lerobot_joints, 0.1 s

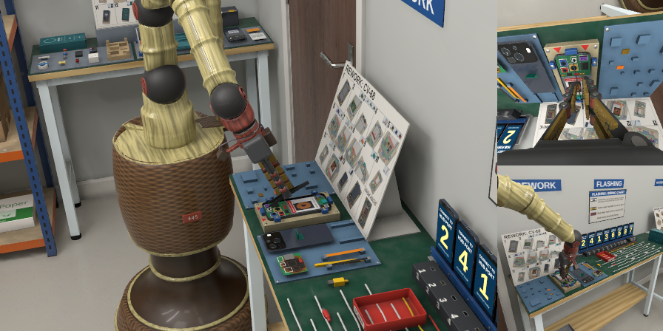R joints -5 0 40 91 34 46 -98, 571 157 875, 10 41 -90, -98 19 -2, 12. Torso joints 67. Base. Camera 2009 -394 1782, -84 27 -48, 34 94 -7
{"j1.pos": -4.5, "j2.pos": -0.4, "j3.pos": 39.9, "j4.pos": 91.5, "j5.pos": 34.4, "j6.pos": 46.1, "j7.pos": -98.3, "grip.pos": 9, "t1.pos": 66.6, "forward.pos": 0.0, "left.pos": 0.0, "turn_left.pos": 0.0}

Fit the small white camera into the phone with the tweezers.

{"j1.pos": -2.1, "j2.pos": 3.4, "j3.pos": 38.7, "j4.pos": 88.4, "j5.pos": 36.8, "j6.pos": 53.9, "j7.pos": -98.5, "grip.pos": 9, "t1.pos": 66.6, "forward.pos": 0.0, "left.pos": 0.0, "turn_left.pos": 0.0}
